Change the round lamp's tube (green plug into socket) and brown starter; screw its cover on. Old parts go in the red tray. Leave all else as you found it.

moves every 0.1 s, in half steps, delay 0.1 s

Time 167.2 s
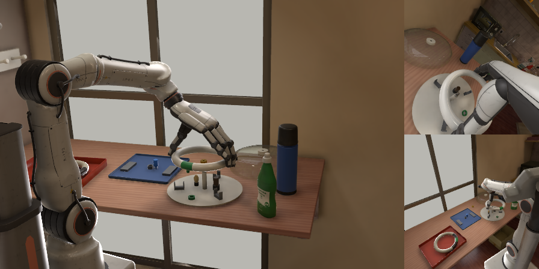C518 R497633597501600500596499473136t527463664i532668668m504668676r480661670l454660637e408551516

R505574535500500496500
R505562524500500496500
R502550512
R500538504
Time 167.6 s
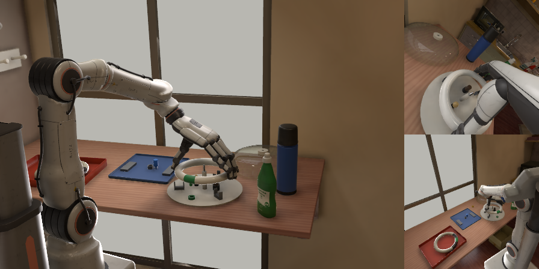C518 R498647603503600499596497473136t527463664i532668668m504668676r480661670l454660637e412551523

R500526500
R500518500
hold
R500500500
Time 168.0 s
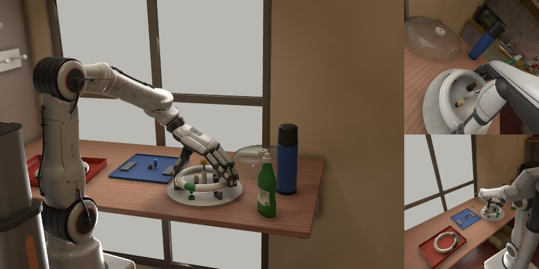C518 R498652603503600499596497473136t527463664i532668668m504668676r480661670l454660637e413552525

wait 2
R501500498
R501504498
R499508497
R499510497
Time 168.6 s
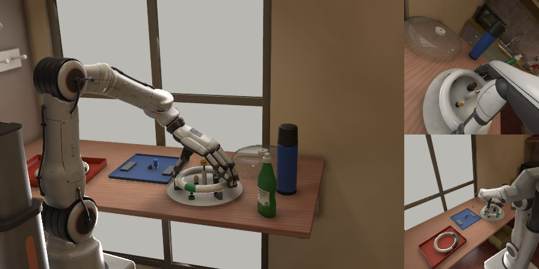C518 R498653603503600499596497473136t527463664i532668668m504668676r480661670l454660637e413552525

R500510500
R500510500
R499506497
hold
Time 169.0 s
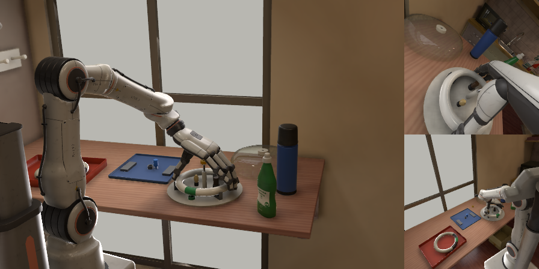C518 R498655603503600499596497473136t527463664i532668668m504668676r480661670l454660637e414552526

hold
R500500500
hold
R500502500
R500506500
R500508500
R499512497
R499514497
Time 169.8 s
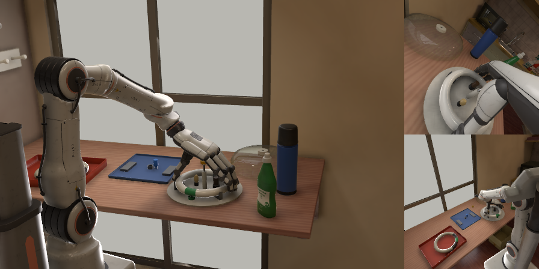C518 R498655603503600500596497473136t527462664i532668668m504668676r480661670l454660637e414552526

hold
R498514499498502499500
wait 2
R499508497
R499502497
R501496498
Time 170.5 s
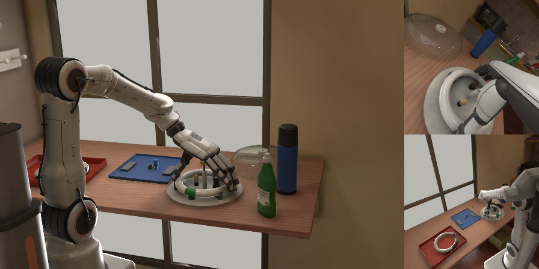C518 R498655603503600500596497473136t527462664i532668668m505668676r480661670l454660637e414552526

R500492500
R500492500
hold
hold
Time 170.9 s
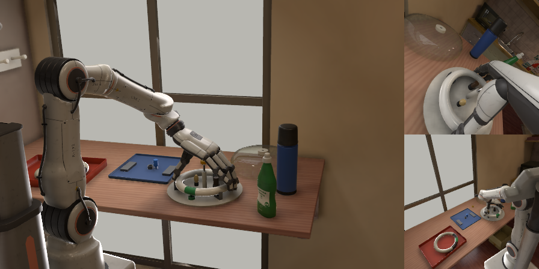C518 R498655603503600499596497473136t527462664i532668668m504668676r480661670l454660637e414552526

hold
hold
R501494498
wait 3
R501500498
R501504498
